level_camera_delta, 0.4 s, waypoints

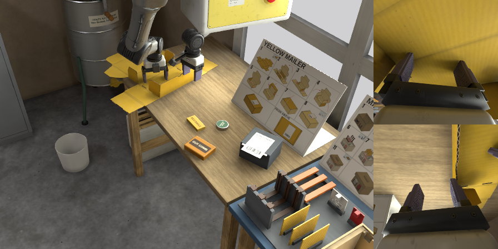R 30 975 1484, 0 100 0, -69 0 72, 59. L -141 1044 1560, 0 100 0, 97 0 24, 90. Base. Camera 1059, 0 65 76, 100 -1 0

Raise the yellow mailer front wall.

R500514500501501500501 L501504498500501500501 B500500500
